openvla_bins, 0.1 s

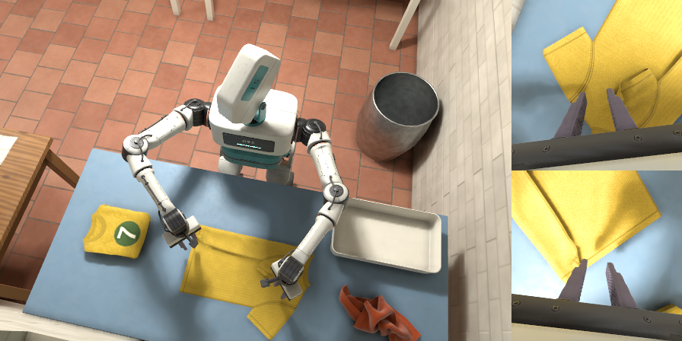R -260 287 1483, 4 47 88, -83 51 -23, 37. L 93 445 1401, -8 53 85, -48 -76 43, 40. Base. Camera 1536, 1 -41 -91

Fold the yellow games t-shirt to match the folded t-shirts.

128 131 126 126 130 127 74 127 130 125 126 119 120 81 128 128 128
